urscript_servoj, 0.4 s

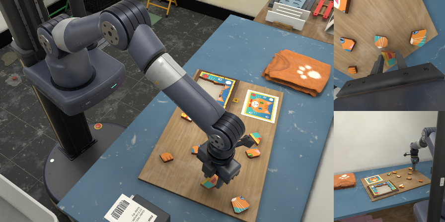R joints -2 67 45 0 67 -81, 685 22 61, 1 0 -100, 99 -12 1, 35. Torso joints 536. Base. Camera 844 -360 798, -44 49 -75, 75 67 0
servoj([-0.0349, 1.1682, 0.7932, -0.0018, 1.1730, -1.4140])
rq_move(175)
set_torso([0.536])
set_base([0.000, 0.000, 0.0000])

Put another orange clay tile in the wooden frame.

servoj([-0.1593, 1.0142, 1.1026, -0.0046, 1.0170, -1.3957])
rq_move(183)
set_base([0.000, 0.000, -0.0001])
